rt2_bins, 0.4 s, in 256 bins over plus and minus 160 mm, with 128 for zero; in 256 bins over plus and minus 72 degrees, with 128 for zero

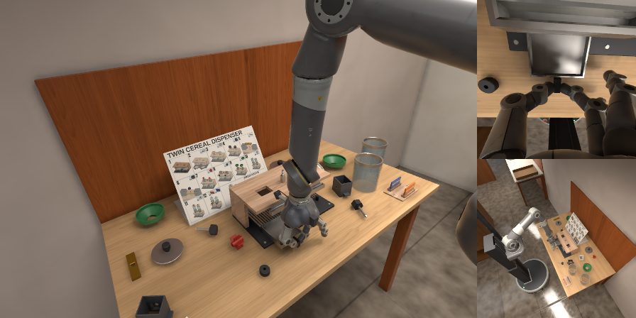R 511 93 42, 4 -4 -100, 0 -100 4, 7, tips 0 -15 175, 30 95 176, 0 15 177, -30 95 176. Base. Camera 99 524 678, 76 -44 -48, -53 -84 -8

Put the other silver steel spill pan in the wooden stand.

0 141 128 128 128 128 128 255 128 128 128 128 128 128 128 128 128 128 128 128 128 128 128
